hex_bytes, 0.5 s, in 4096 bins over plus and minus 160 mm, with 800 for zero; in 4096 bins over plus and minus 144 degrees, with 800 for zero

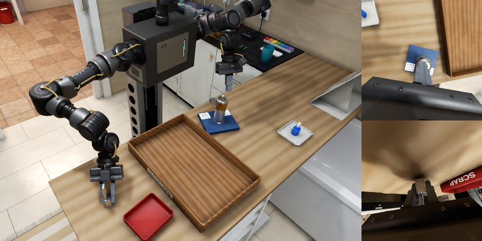R -221 853 505, 8 76 -65, 99 0 11, 22. L 248 662 961, 10 95 -31, -96 0 -30, 0. Base. Camera 1728, 3 67 74, 100 -5 0

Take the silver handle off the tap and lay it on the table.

83780483E800800800FFC800800800800800800FFF800800800
